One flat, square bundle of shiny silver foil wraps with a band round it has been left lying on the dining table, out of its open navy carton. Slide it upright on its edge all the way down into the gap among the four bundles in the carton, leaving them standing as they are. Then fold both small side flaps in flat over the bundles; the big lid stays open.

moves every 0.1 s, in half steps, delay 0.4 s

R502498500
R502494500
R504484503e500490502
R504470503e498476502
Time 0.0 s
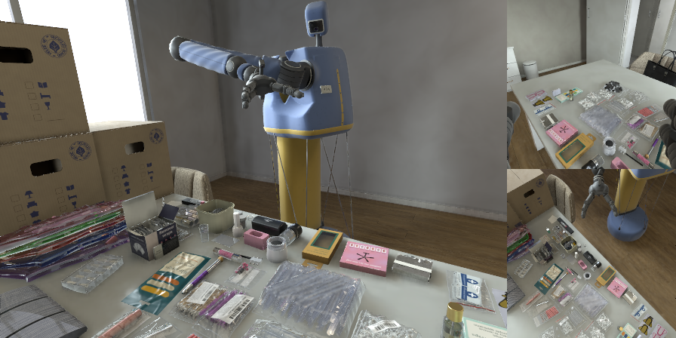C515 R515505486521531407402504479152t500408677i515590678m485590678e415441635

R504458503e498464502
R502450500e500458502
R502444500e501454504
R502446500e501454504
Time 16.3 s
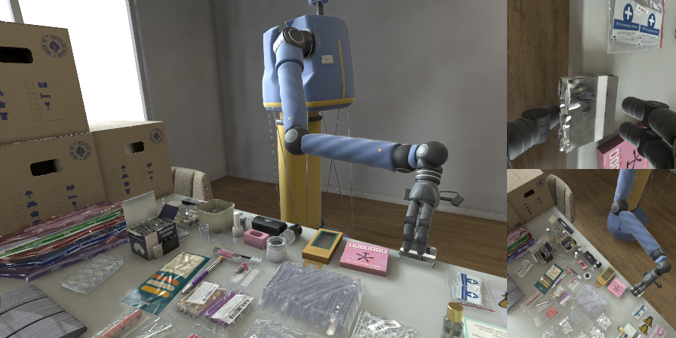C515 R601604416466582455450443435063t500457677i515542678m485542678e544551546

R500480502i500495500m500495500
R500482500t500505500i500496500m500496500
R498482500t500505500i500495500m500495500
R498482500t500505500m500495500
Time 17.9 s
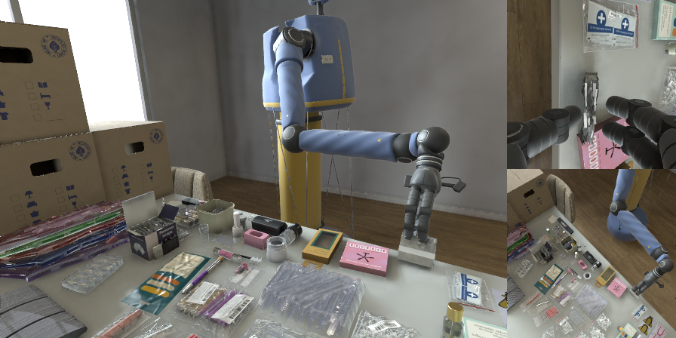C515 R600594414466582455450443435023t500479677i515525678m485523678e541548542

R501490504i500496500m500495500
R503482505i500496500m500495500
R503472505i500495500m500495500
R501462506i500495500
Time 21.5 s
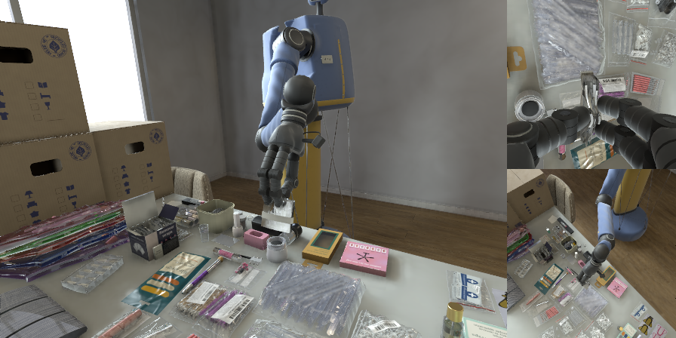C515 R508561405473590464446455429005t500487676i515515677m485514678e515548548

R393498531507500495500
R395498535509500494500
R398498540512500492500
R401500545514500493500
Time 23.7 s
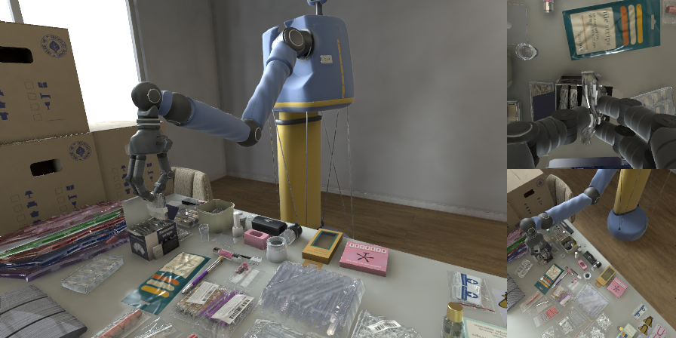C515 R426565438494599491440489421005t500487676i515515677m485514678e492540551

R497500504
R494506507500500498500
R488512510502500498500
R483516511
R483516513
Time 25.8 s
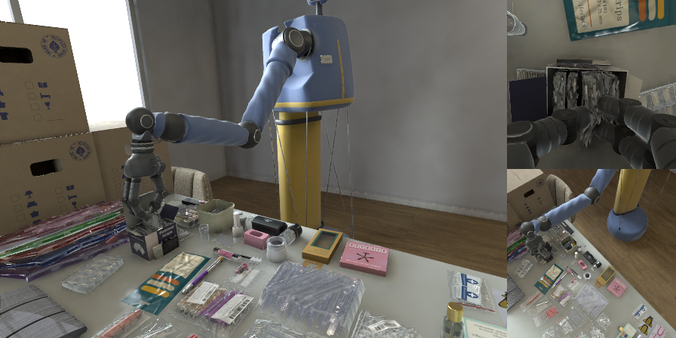C515 R418582443495600493440491421005t500487676i515515677m485514678e492542555

R500506502t500503499i500498500m500497499
hold
hold
R502496502
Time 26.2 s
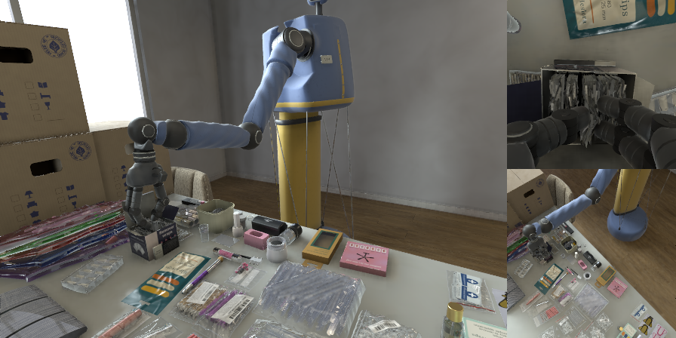C515 R418588443495600493440491421005t500487676i515515677m485514678e493544555

hold
hold
R502494502t500501499i500499499m500499499
R502492502t500496500i500502500m500503500
R499490504t500493500i500504500m500505500
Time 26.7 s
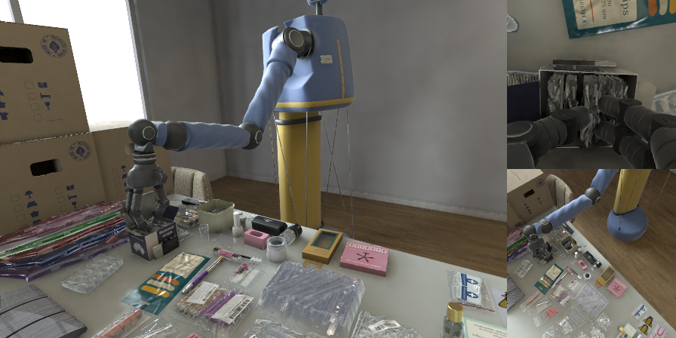C515 R418589443495600493440491421006t500487677i515516678m485515678e493544555

R499490504i500502500m500503500
R502486502t500494500i500503500m500504500
R504480501t500496500i500503500m500504500
R506472499t500495500i500505500m500505500
R506464499
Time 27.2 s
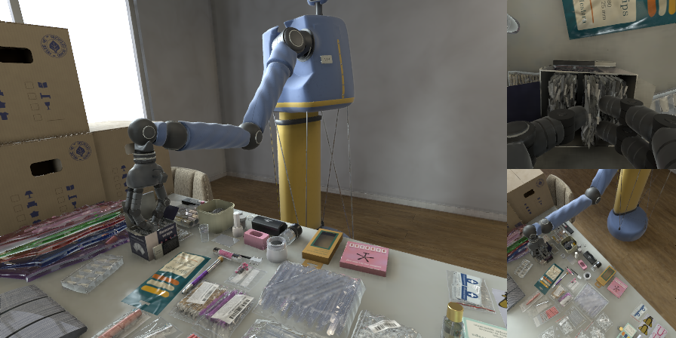C515 R418588443495600493440491421012t500483676i515518678m485517678e493544555

R507462504t500495500i500505500m500505500
R511462508498500502500i500504500
R514466513495500503500t500495500i500505500m500505500
R514466513493500505500
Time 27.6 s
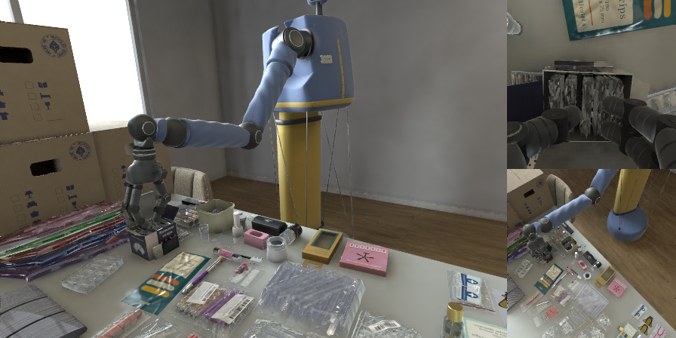C515 R419584443495600493440491421024t500476677i515522678m485523678e492543555

R515468515493500505500t500495500i500505500m500505500
R516470520492498507500
R517480524490498508500t500495500i500505500m500505500
R521486529488500510500
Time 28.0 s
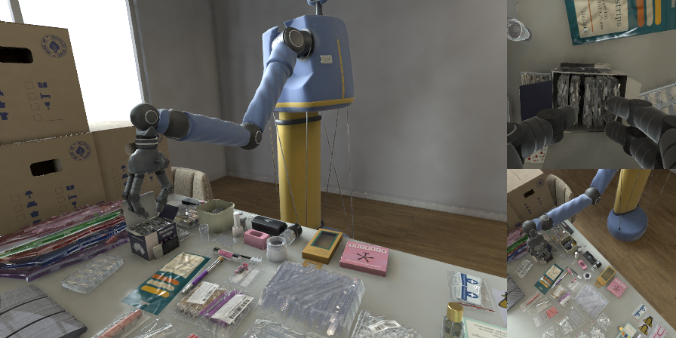C515 R421577444493599490440488421034t500471677i515528678m485528678e493546557

R522492531486500509500t500495500i500505500m500505500
R524496532483500511500
R526498534483500513500t500495500i500505500m500505500
R524498534485500513500
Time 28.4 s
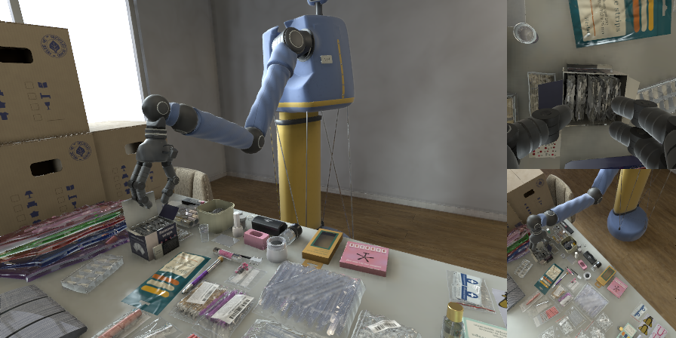C515 R425572448487598483442479422045t500466677i515533678m485533678e497553565

R519496526488500510500t500497500i500504500m500504500
R512496519491500506500
R508498510
R503498505
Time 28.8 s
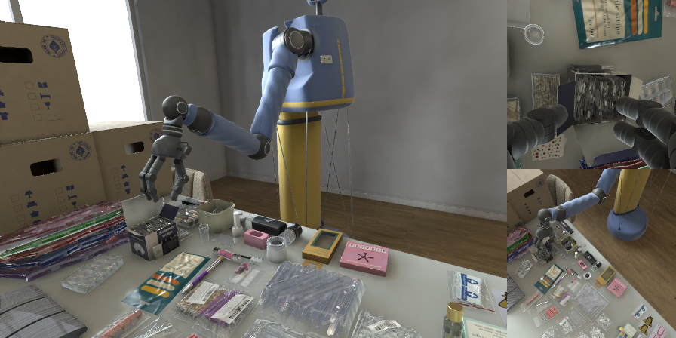C515 R429571453480594473444466425053t500461677i515537678m485537678e502561574

hold
hold
hold
hold
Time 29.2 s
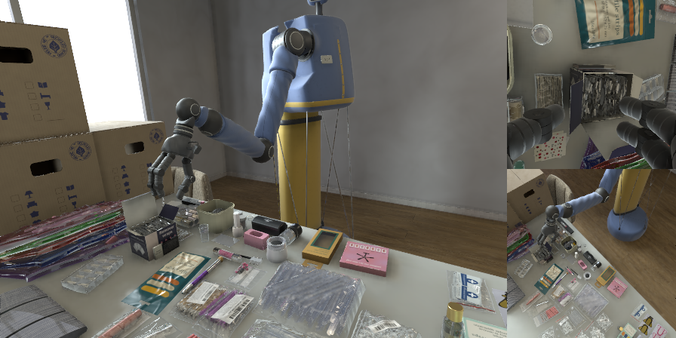C515 R432571457475591466446458427059t500459677i515540678m485540678e506566581

R499496504
hold
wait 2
R498502500t500498500i500501500m500501500
R496508497t500496500i500504500m500504500
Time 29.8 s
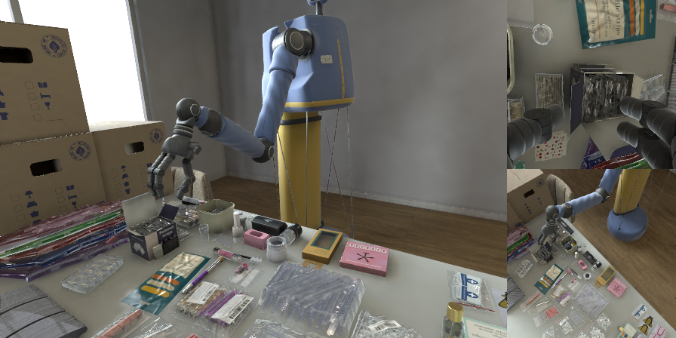C515 R432571457475591466446458427060t500459677i515540678m485541678e506566582

R495516497t500496500
R493522494t500496500i500504500
R491522492t500496500i500504500m500504500
R490518490498502502500t500496500i500504500m500504500
R487508485t500496500i500505500m500505500
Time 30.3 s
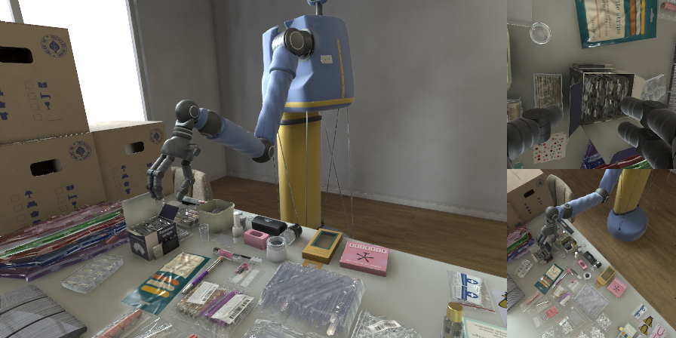C515 R431573456475591466446458427064t500456677i515542678m485542678e506566581

R484498480t500496500m500504500
R484486480500500500500t500495500i500505500m500505500
R484482480502500498500
R480482477505500497500t500495500i500505500m500505500
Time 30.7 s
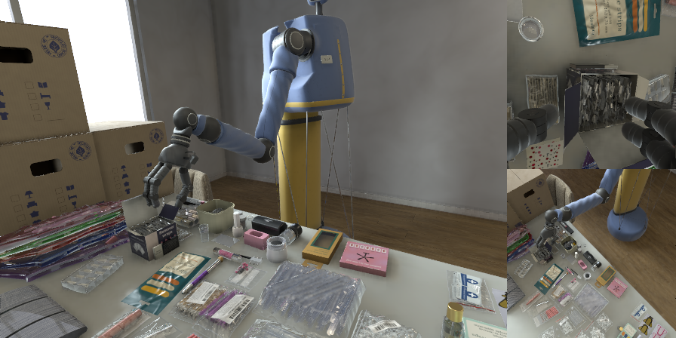C515 R428579453475591466445458428074t500451677i515547678m485547678e507566580

R481486475505500495500m500504500
R479492473508500493500t500495500i500505500m500505500
R479500473512500492500m500504500
R477504473514500491500t500495500i500505500m500505500
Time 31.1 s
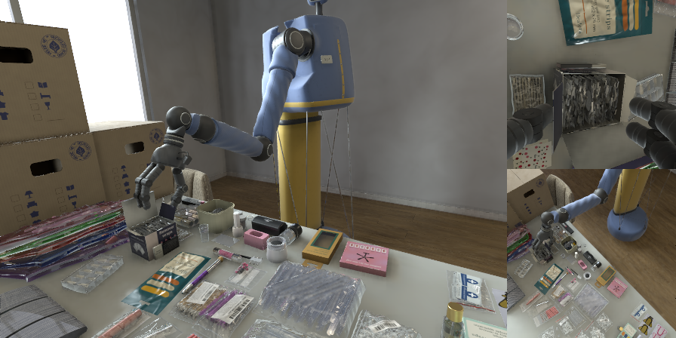C515 R424577448476592468445460427084t500446677i515552678m485552678e503561573

R477510473515500489500i500504500m500504500
R481514475513500488500t500495500i500505500m500505500
R484518478512498490500t500497500
R485518483510498492500t500495500i500505500m500505500
